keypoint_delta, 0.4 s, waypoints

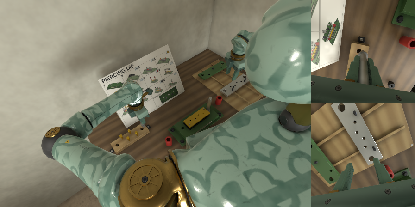R 338 665 671, 0 100 0, 31 0 -95, 46. L -147 668 419, 0 100 0, 57 0 -82, 17. Base. Camera 779, -9 79 61, 99 12 0

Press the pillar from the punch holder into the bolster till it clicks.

R501500500 L589483495489500515508500487 B500500500
